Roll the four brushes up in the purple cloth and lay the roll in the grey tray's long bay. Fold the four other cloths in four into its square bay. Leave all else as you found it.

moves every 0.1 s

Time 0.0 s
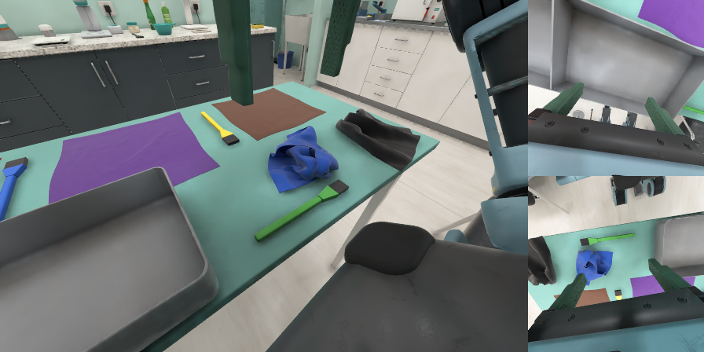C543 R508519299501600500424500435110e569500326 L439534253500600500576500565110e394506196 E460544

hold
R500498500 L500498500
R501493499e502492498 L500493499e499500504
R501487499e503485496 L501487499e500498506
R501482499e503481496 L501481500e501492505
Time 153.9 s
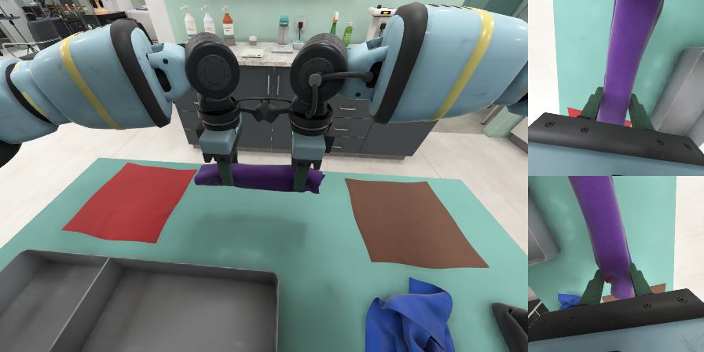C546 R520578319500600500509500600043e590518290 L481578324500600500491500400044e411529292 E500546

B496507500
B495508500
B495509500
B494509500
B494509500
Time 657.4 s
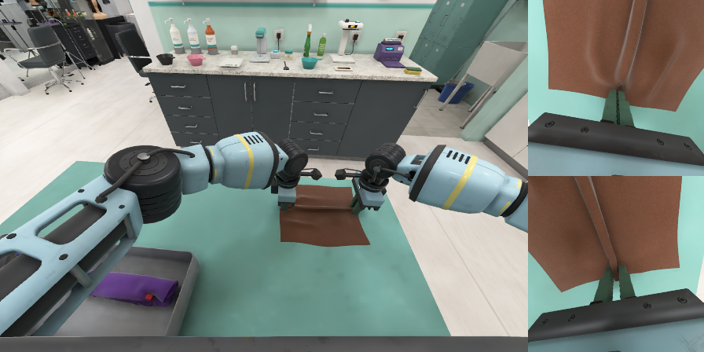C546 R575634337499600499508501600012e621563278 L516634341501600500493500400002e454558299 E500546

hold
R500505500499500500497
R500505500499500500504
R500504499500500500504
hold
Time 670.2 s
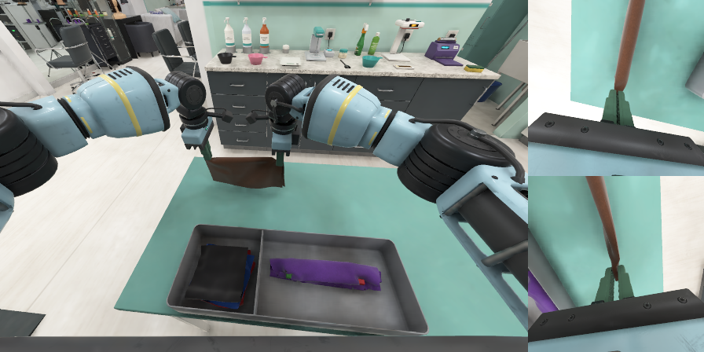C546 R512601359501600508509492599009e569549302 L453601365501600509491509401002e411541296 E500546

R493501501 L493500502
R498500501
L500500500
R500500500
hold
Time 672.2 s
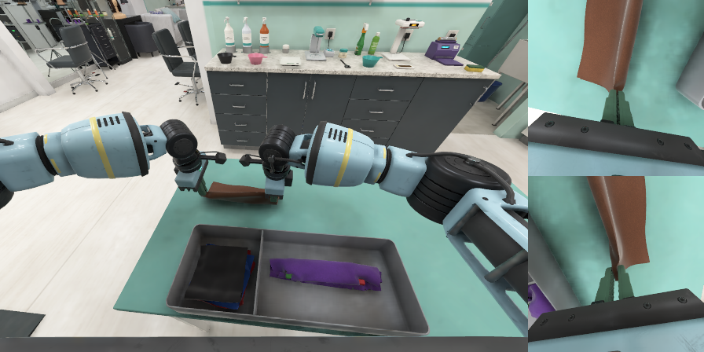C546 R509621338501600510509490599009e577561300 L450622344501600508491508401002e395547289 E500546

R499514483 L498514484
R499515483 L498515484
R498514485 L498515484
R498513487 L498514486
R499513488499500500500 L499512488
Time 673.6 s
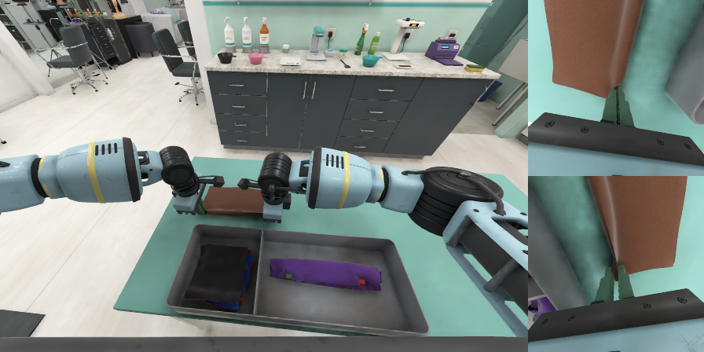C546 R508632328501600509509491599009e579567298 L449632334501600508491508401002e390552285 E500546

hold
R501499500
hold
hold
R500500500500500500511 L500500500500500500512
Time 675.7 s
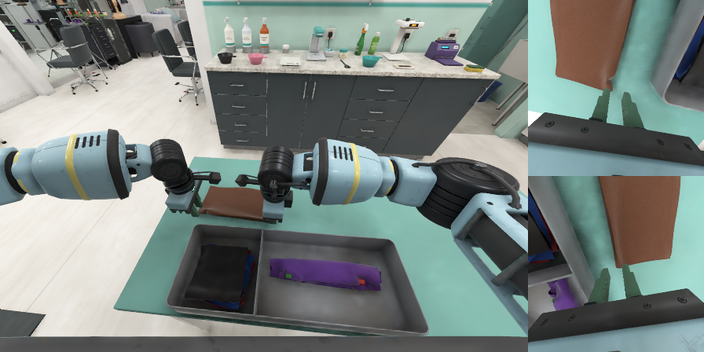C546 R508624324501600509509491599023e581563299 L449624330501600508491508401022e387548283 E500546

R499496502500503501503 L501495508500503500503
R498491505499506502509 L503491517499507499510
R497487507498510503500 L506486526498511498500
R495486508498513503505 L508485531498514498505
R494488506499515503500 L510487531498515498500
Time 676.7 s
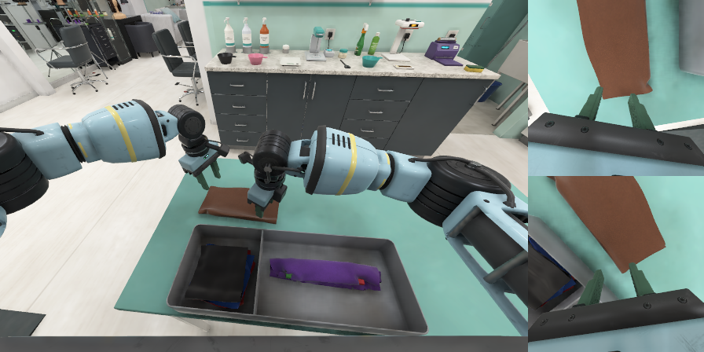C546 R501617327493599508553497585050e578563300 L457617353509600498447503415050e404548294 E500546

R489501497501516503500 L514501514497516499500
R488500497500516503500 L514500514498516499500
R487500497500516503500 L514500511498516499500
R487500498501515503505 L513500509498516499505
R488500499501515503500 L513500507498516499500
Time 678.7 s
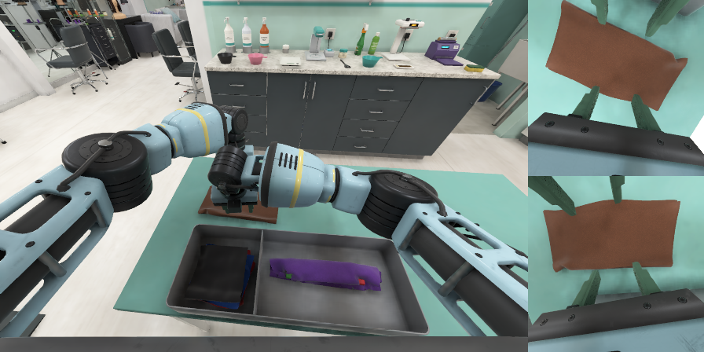C546 R482624330500598519600499502058e556570299 L477624357500598480400500498058e442554301 E500546

R493509508501514500500 L508510492500514500500
R494508507501512500500 L506508493500512500500e502499499
R495507505501508499500 L504506494500508500500e501497500
R497504503501505499500 L503504496500505500500e501498500
hold
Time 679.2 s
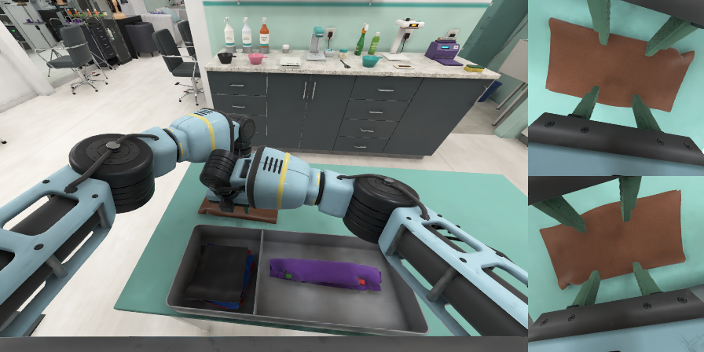C546 R480627333505598520599498486058e550571298 L480628354497598480401500515058e443554301 E500546

hold
hold
R501506500 L500505499
R502511500 L500511498
R503514500 L500514498499500499500
R502512500 L501512499
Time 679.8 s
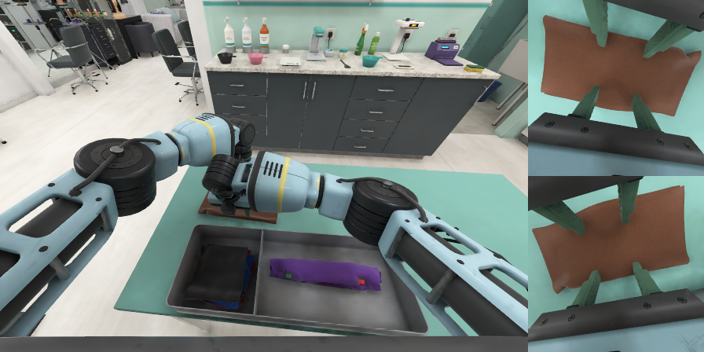C546 R481631333505598521599498486058e550573297 L480631353498598479401501515058e444556300 E500546

R501507499 L501507499
R501502499 L500502500
hold
hold
hold
R500502501 L500502499
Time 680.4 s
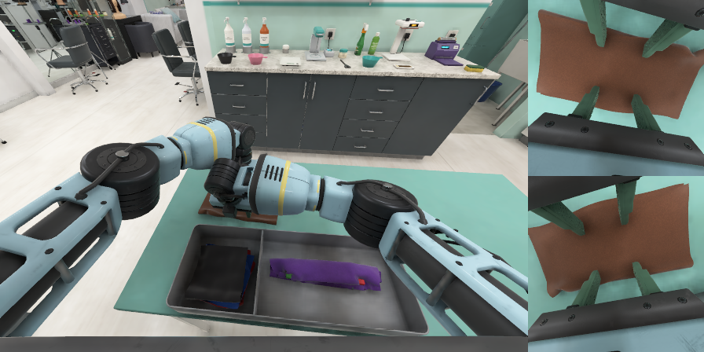C546 R481633333505598521599498486058e551574297 L480633353498598479401501515058e444558300 E500546

L500503499
R500502500 L500504499
R500502500 L500504499
R500503500 L500504499
hold
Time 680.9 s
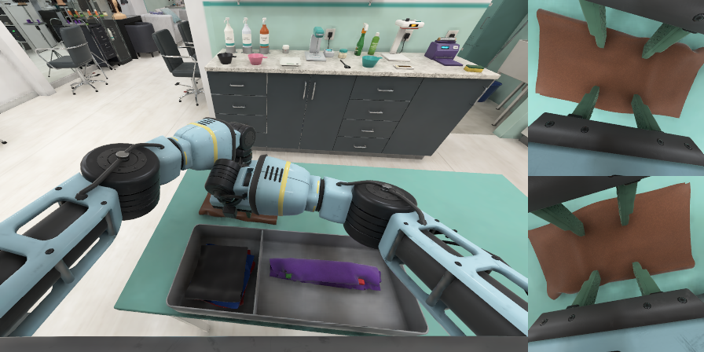C546 R481634333504598521599499486058e550574297 L480634353497598479401500515058e444558300 E500546

hold
R500502501
hold
R500502501500500500503
R500502501500500500503
R500503500500500500497
R500503501500500500495 L499504499500499500497
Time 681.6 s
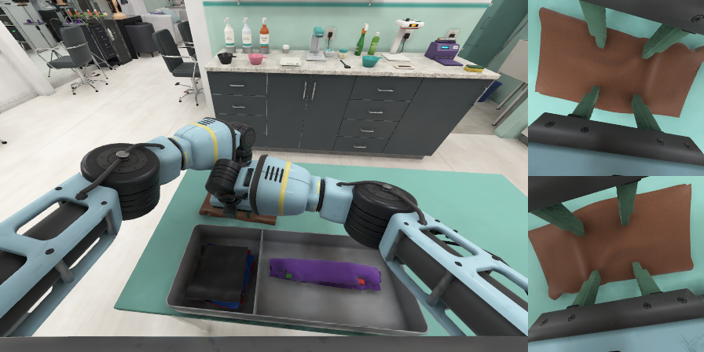C546 R481634333504598521599499486058e551574297 L480634353497598480401500515058e444558300 E500546

hold
R500503501500500500497 L500504499499500500500
hold
hold
hold
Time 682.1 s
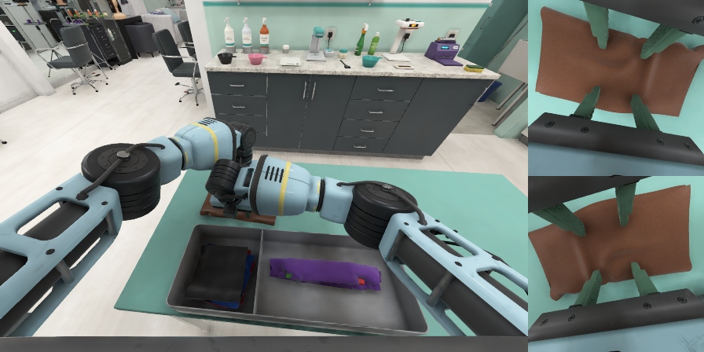C546 R481634333504598521599499486053e551574297 L480634353497598480401499514055e445558300 E500546

R500503501500500500497 L500504500500500500495
hold
R500504501500500500495 L500504500499500499495
hold
R500503501499500500495 L500504499500500500495
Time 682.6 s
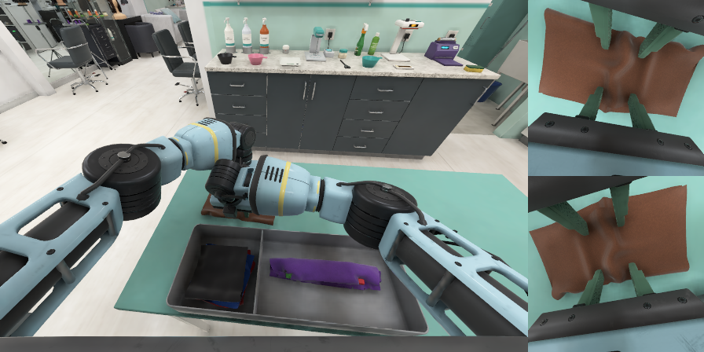C546 R481634333504598521599499486045e551574297 L480634353497598479401500514045e445558300 E500546

L500504499500500500500
R500504501500500500500
hold
hold
R500503500
hold
hold
R500504501
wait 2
L500505499
R500503500
L500504499
R500504501
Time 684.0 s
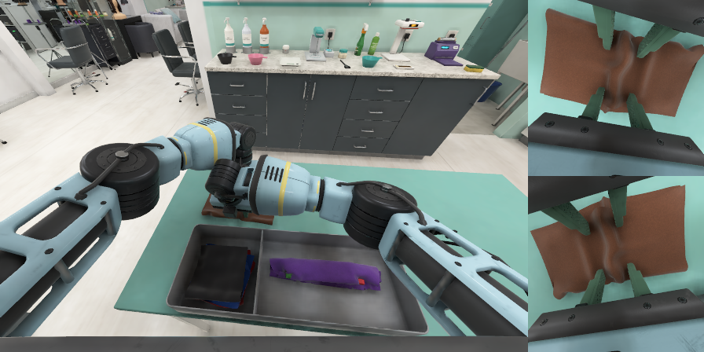C546 R481634333504598521599499486041e551574297 L480634353497598480401500514041e444558300 E500546

hold
hold
hold
R500503500
hold
R500504501 L500505499
hold
L500504499
hold
hold
hold
R500503501
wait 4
R500504501 L500505499
hold
hold
L500504500
hold
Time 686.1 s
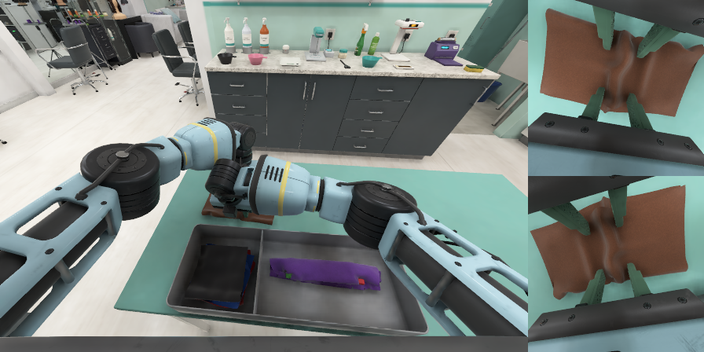C546 R481634333504598520599499486041e550574297 L480634353497598480401500514041e444558300 E500546

L500505499
R500503501
hold
L500504499
R500504501
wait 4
L500505499
R500503500
hold
R500504501 L500504499
hold
R500504501500500500495 L500504500499500500495
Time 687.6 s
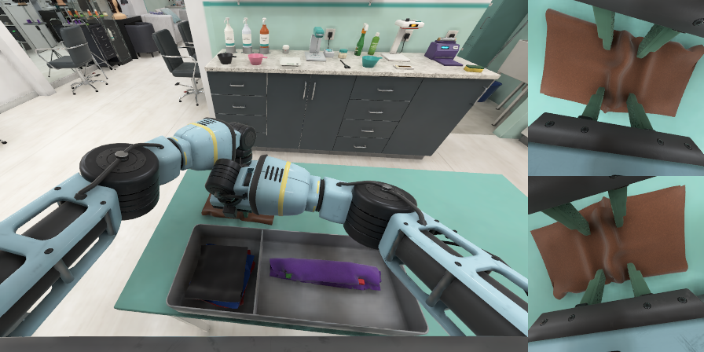C546 R481634333504598521599499486041e550574297 L480634353497598480401500514041e444558300 E500546

hold
L500505499
R501503500
hold
R500504501 L500504499
hold
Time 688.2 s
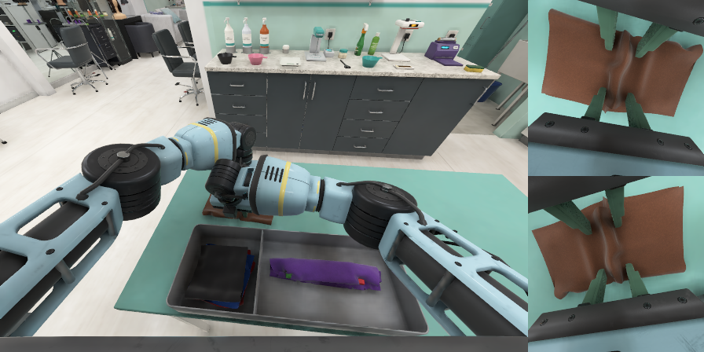C546 R481634333504598521599499486036e551574297 L480634353497598480401500514036e445558300 E500546

hold
hold
hold
L500505499
hold
hold
hold
L500504499
hold
hold
L500505499
R501503500
hold
R500504501 L500504499
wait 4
L500505499
hold
hold
hold
L500504499
hold
R500503501
L500505499
hold
L500504499
R500504501
hold
L500505499
hold
hold
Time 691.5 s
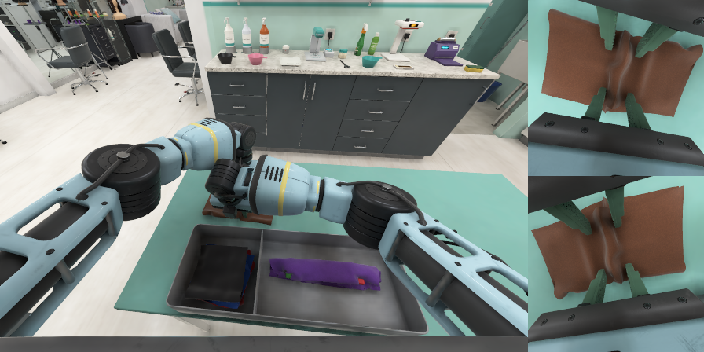C546 R481634333504598521599499486036e550574297 L480634353497598480401499514036e445558300 E500546

hold
hold
R500503501 L500504499
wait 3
R500504501
hold
L500505499
hold
R500503501500500500495 L500505499500500500495
hold
R500504501 L500504500499500500497
hold
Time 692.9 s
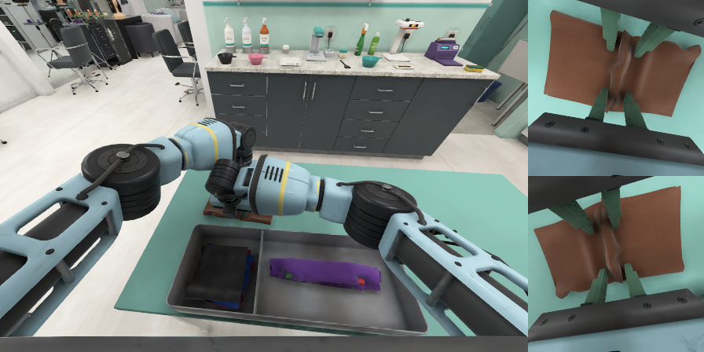C546 R481634333504598521599499486031e550574297 L480634353496598479401499514028e445558300 E500546

R501504501500500500495 L500504499499500499497
hold
R500503500500500500495 L500505500500500500495
hold
R500504501500500500497
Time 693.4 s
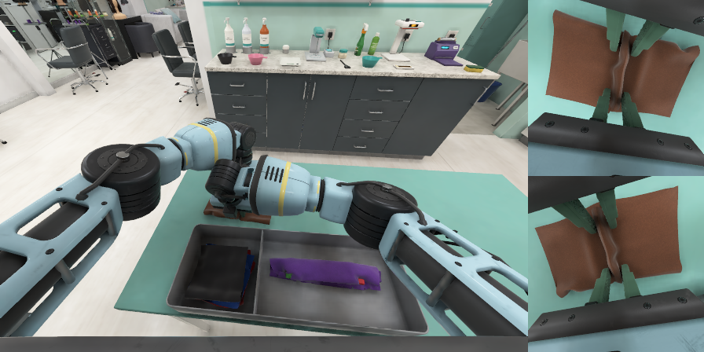C546 R481634333504598521599499486019e551574297 L480634353497598480401500514021e445558300 E500546

L500504500
R500504501499500500497 L500504499500500500495
hold
R501504501500500500495 L499505500499500500495
hold
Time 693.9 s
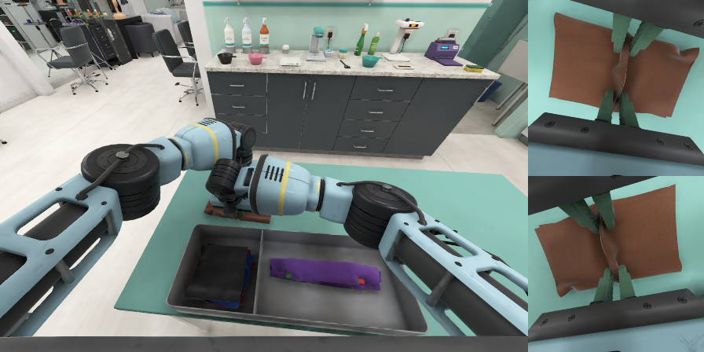C546 R481634333503598521599499486012e551574297 L480634353497598479401500514012e444558300 E500546

L499504500500500500497
L499504500500500500500
R500504500500500499497 L498505500500500500497
R500504500500500499504
R500504501500500500504 L499504500499500500497
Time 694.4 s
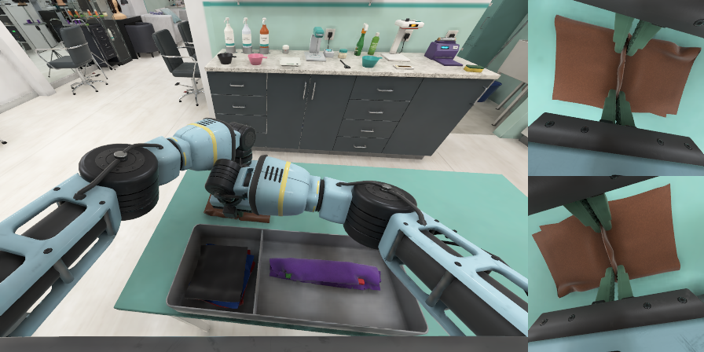C546 R481634333504598521599499486006e550574297 L480634353497598480401500514003e444558300 E500546

R500504501500500500504
R500504500500500500504 L499505500
L499505500500500501504
hold
R500504500499500500500 L499505500500500500500
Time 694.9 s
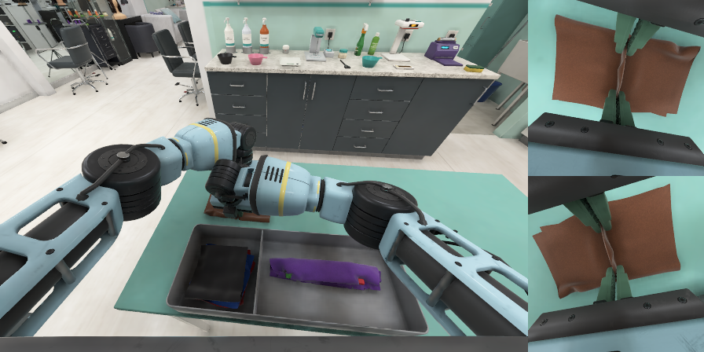C546 R481634333504598521599499486005e551574297 L480634353497598479401500514003e445559300 E500546

hold
hold
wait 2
R500497500500499501500 L499499500499500500500
R500489500501498501500 L499492500498499500500
R500480500501498501504 L499482500
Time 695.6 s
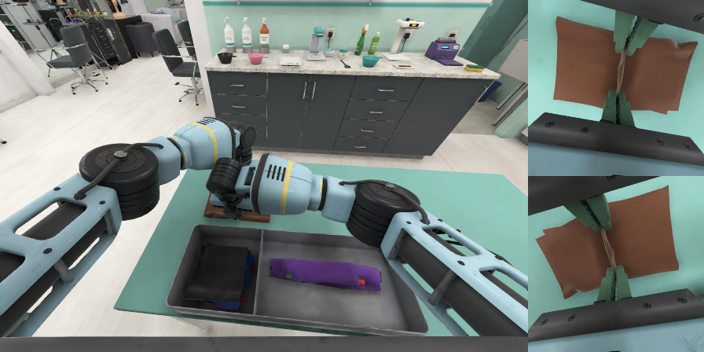C546 R481631333503598521599500487004e552573297 L480632352497598478401500513003e444558300 E500546

R500474499500499500500 L500474499500499500500
R500472499499499500504 L500471499500499500500
R499472499499498499500 L499472499500498500500
R500472499500497499500 L499473498500497501500
R500472499500496500500 L498472498500496500500e491481502
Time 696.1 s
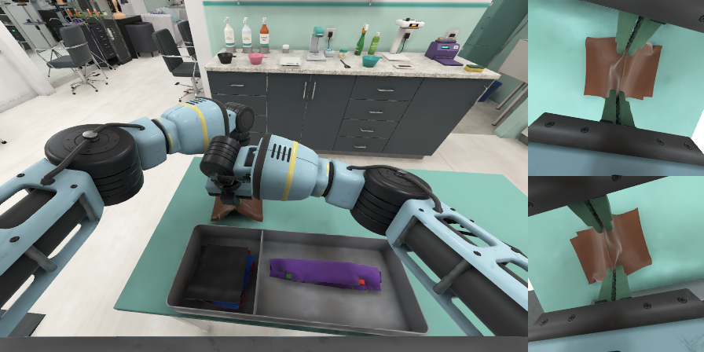C546 R481617333502598521600500491003e553566299 L480618352497598479401500510003e439549301 E500546

R502472498500495500500 L498472498499495500500e492481499
R502474497500493500500 L497473497499493500500
R503481497499489500500 L496481496500489500500
R504489497499486499500 L494489495500486500500
R504493498500485500500 L494493494499485500500
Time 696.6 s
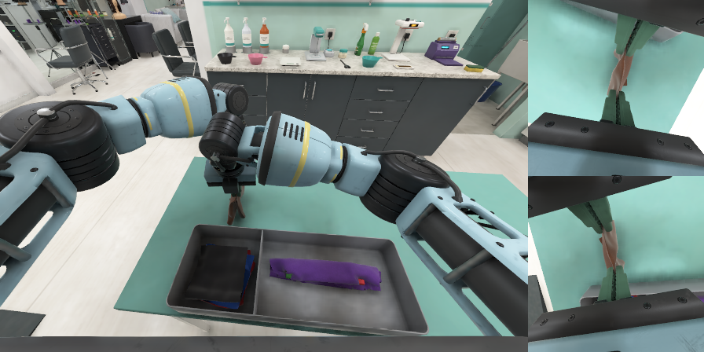C546 R482605331499598521600500508003e556560301 L478606350501598478400500493003e432542301 E500546

R504495498500485500500 L494495494500485500500
R505497497500485500500 L495496494500485500500
R504497497500485500500 L494497494500484500500e484493498
R504498498500485500500 L495498494499484500500
R504498498500485500500 L495498494499485500500
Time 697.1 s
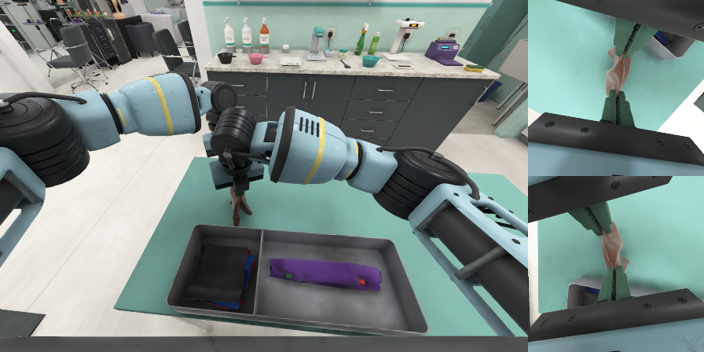C546 R484603330493598520594500535003e562559302 L475604347507598480406499465003e423539299 E500546

R504498498500484500500 L495498494500485500500
R504498498500484500500 L495498494500485500500
R503499497500485500500 L496499494500485500500
R503500498500485500500 L496500494500485500500
R502500498500485500500 L496500493500485500500e485495495
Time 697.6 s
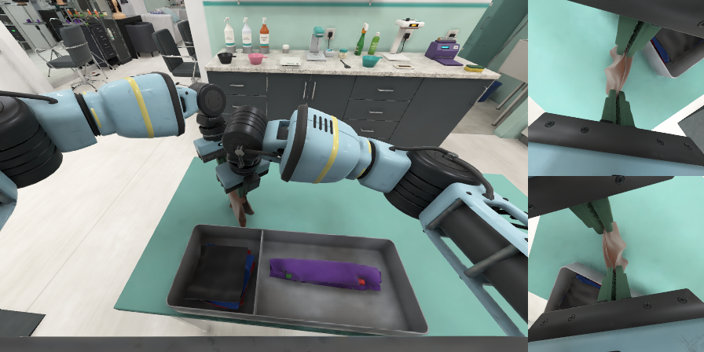C546 R486602329487598517580500560003e567559302 L473603344512598483420500440003e414537297 E500546

R502500498500485500500 L496500492499485500500e487493495
R503500498500485500500 L496500492500484499500
R503500499500485500500 L496500492500484499500
R502501498501485500500 L497501491500485500500
R501500498501484499500 L497500491500485500500
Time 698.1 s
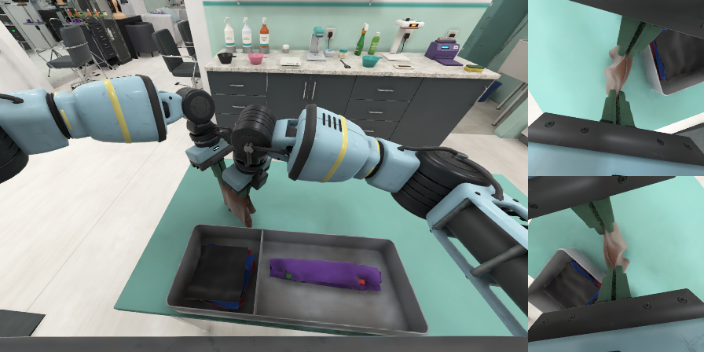C546 R488602328483598513560500580003e570559301 L471603340518598487440500420003e406535294 E500546

R502500498501484499500 L497500491500485500500
R502500499501485500500 L497500491500485500500
R502500499500485500500 L497501490501485500500e488492493
R501500499500485499500 L498500490501485500500e488490492
R501500499501485499500 L498500489501485499500
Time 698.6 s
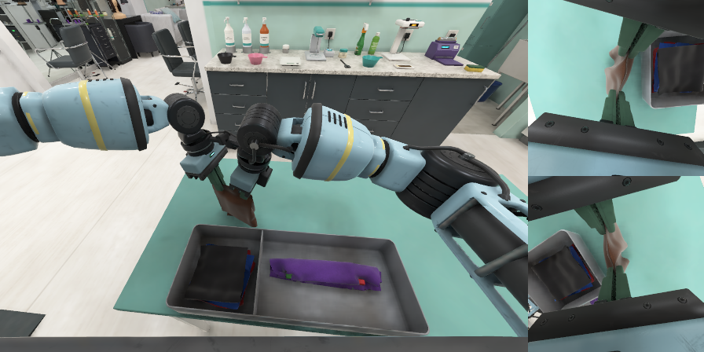C546 R488602327481598509534498594003e572559301 L469603334520598494465502406003e400531290 E500546

R501500498501485500500 L498500489500485499500
R501500499501486500500 L497500490500486500500
R501500500501488500500 L498500492500488500500
R501500500501491500500 L499500494501491500500
R500500500500494500500 L499500495500494500500
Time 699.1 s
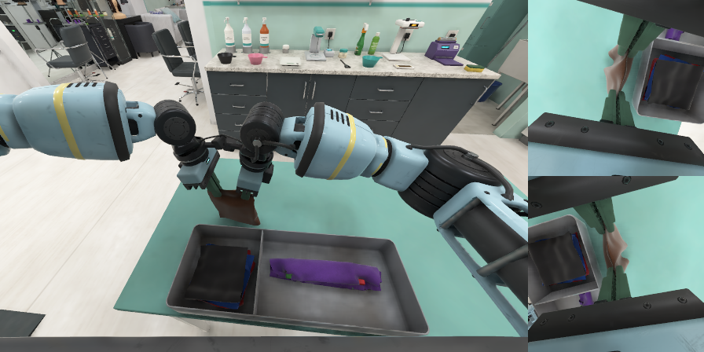C546 R489602327479598506511497599003e573559301 L469603330522598500488503401003e395529287 E500546

L500500497500497500500
R500500500
hold
hold
hold
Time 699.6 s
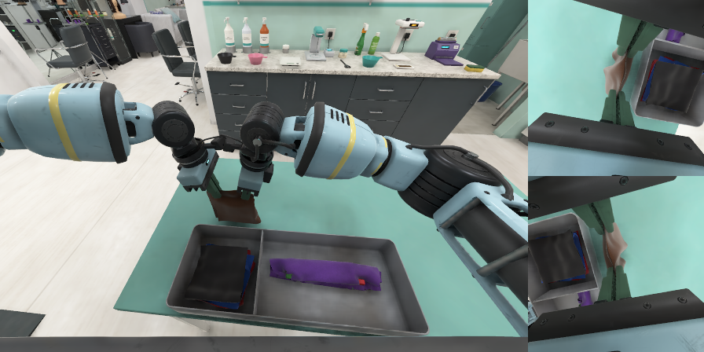C546 R489602327479598505509497600003e572559301 L469603329522598501491503400003e394529287 E500546

hold
hold
hold
hold
hold
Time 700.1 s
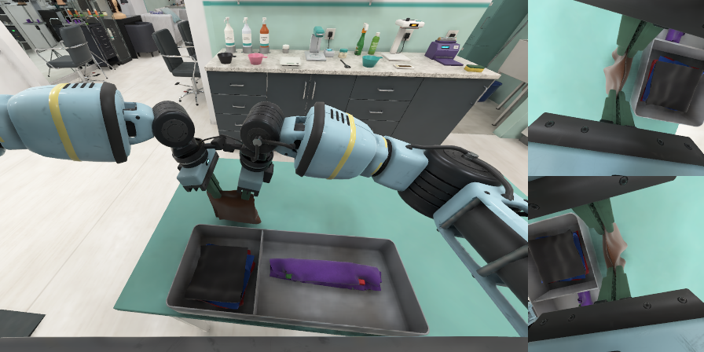C546 R489602327479598505509497600003e573559301 L469603329522598501490503401003e394529287 E500546

hold
hold
hold
hold
hold
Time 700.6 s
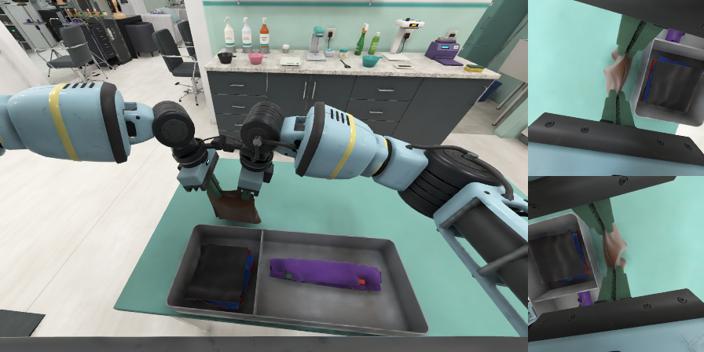C546 R489602327479598505509497600003e573559301 L469603329522598501490503401003e394529287 E500546

hold
R500500498 L499500498
R500500495 L499499496
R500499493501500499500 L499498494
R500499492 L498498492
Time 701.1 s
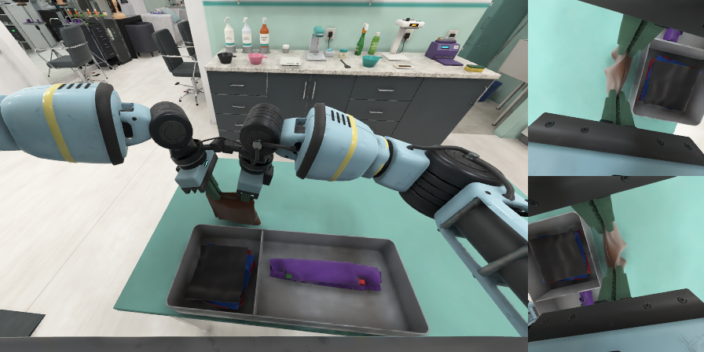C546 R489602324480598506509496600003e573559301 L468602327522598501490503401003e394528286 E500546

R500499492 L498498492
R501499493 L498499494e497496497
R501499494 L498499496e499495498
L498499497
R501500498
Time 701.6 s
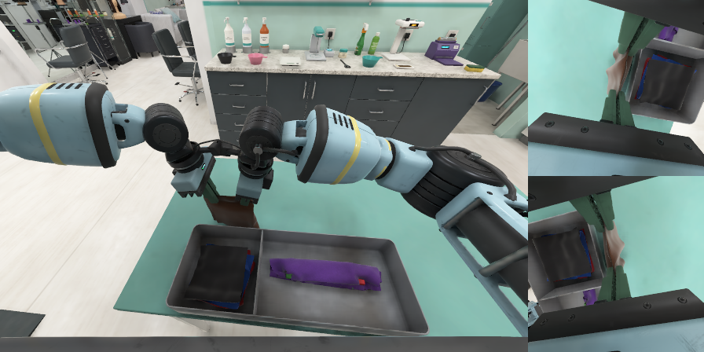C546 R489601322479598506509496600003e574559301 L468601324522597501490503401003e392527285 E500546

L499500500
hold
hold
hold
hold
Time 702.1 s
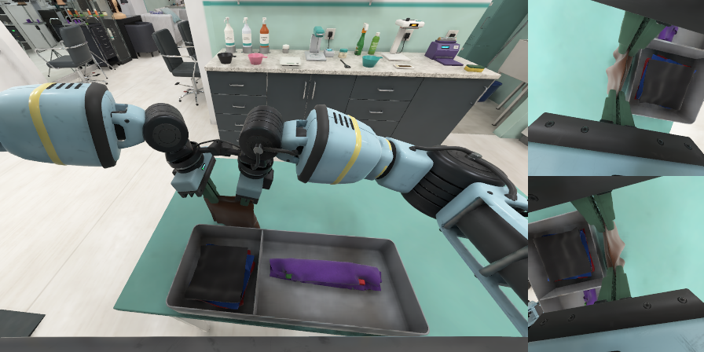C546 R489601321480598506509496600003e574558301 L468602324522597501490503401003e392527285 E500546

hold
hold
hold
hold
hold
R500502496 L498502496
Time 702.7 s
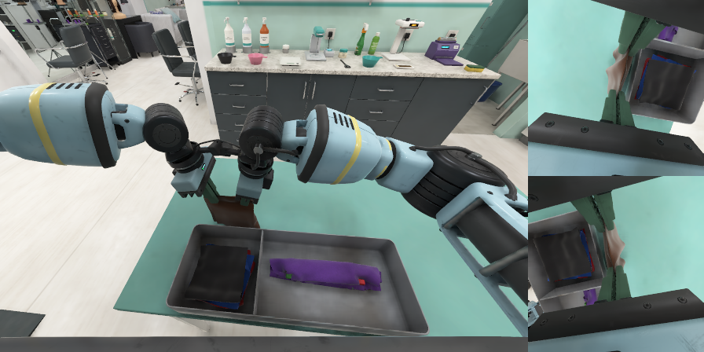C546 R489601321480598506509496600003e574558301 L468602324522597501490503401003e392527285 E500546

R499505491 L497504491500499501500
R498507487499500500500 L496507487
R498508484 L496508484
R498508482 L496509482500500501500
R498508481 L496508481
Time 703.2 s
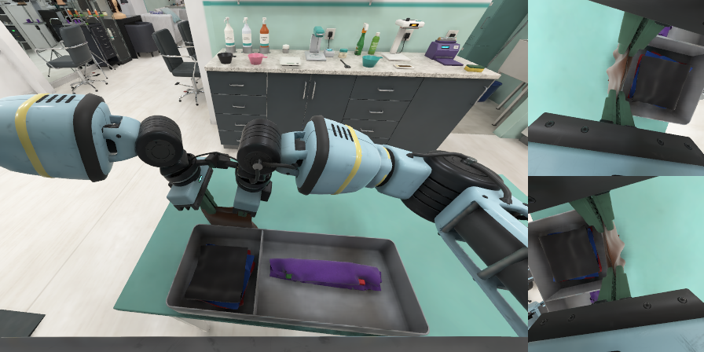C546 R488604314479598505509497600003e574561301 L467605317522598502491504400003e389528283 E500546

R498507481 L496508481500500501500
R499507481 L496507481e496498496
R499507480 L497506480
R499506480 L497506480
R499506480 L497506481
